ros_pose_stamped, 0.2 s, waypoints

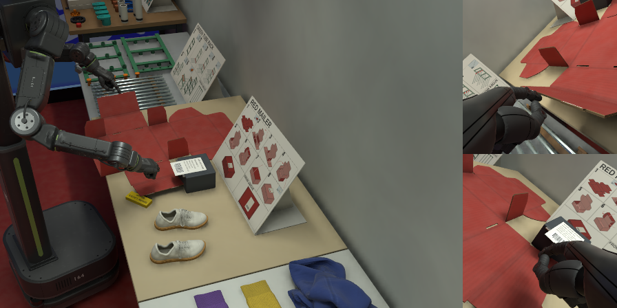R 221 -515 72, 3 17 -99, 100 -1 3, 0, tips 28 66 79, 25 92 102, 5 34 54, -8 32 49, -19 31 46. L 340 61 86, -2 -9 -100, -81 59 -4, 0, tips 28 -66 80, 29 -96 100, 4 -34 54, -8 -32 49, -18 -31 46. Base. Camera -369 -1810 1241, 47 64 -60, 82 -57 4
right_pose: {position: {x: 0.2214, y: -0.5151, z: 0.0716}, orientation: {x: -0.709, y: -0.700, z: -0.069, w: 0.050}}
right_gripper: {position: 0.0000}
right_thumb: {thumb_x: 0.0280, thumb_y: 0.0659, thumb_z: 0.0789}
right_index: {index_x: 0.0254, index_y: 0.0924, index_z: 0.1018}
right_middle: {middle_x: 0.0047, middle_y: 0.0335, middle_z: 0.0538}
right_ring: {ring_x: -0.0082, ring_y: 0.0317, ring_z: 0.0491}
right_little: {little_x: -0.0187, little_y: 0.0314, little_z: 0.0461}
left_pose: {position: {x: 0.3401, y: 0.0610, z: 0.0858}, orientation: {x: 0.454, y: -0.890, z: 0.039, w: 0.029}}
left_gripper: {position: 0.0000}
left_thumb: {thumb_x: 0.0276, thumb_y: -0.0660, thumb_z: 0.0797}
left_index: {index_x: 0.0292, index_y: -0.0957, index_z: 0.1001}
left_middle: {middle_x: 0.0041, middle_y: -0.0337, middle_z: 0.0537}
left_ring: {ring_x: -0.0085, ring_y: -0.0316, ring_z: 0.0495}
left_little: {little_x: -0.0184, little_y: -0.0313, little_z: 0.0460}
base: {forward: 0.0000, left: 0.0000, turn_left: 0.000}

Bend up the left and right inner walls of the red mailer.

right_pose: {position: {x: 0.2166, y: -0.5431, z: 0.0285}, orientation: {x: -0.702, y: -0.694, z: -0.131, w: 0.090}}
right_thumb: {thumb_x: 0.0280, thumb_y: 0.0666, thumb_z: 0.0790}
right_index: {index_x: 0.0250, index_y: 0.0926, index_z: 0.1016}
right_middle: {middle_x: 0.0048, middle_y: 0.0334, middle_z: 0.0537}
right_ring: {ring_x: -0.0082, ring_y: 0.0317, ring_z: 0.0490}
right_little: {little_x: -0.0185, little_y: 0.0314, little_z: 0.0468}
left_pose: {position: {x: 0.3299, y: 0.0036, z: 0.0786}, orientation: {x: 0.453, y: -0.890, z: 0.038, w: 0.029}}
left_thumb: {thumb_x: 0.0280, thumb_y: -0.0653, thumb_z: 0.0805}
left_index: {index_x: 0.0292, index_y: -0.0967, index_z: 0.1001}
left_middle: {middle_x: 0.0042, middle_y: -0.0337, middle_z: 0.0536}
left_ring: {ring_x: -0.0086, ring_y: -0.0318, ring_z: 0.0496}
left_little: {little_x: -0.0187, little_y: -0.0307, little_z: 0.0470}
base: {forward: -0.0002, left: 0.0000, turn_left: 0.000}
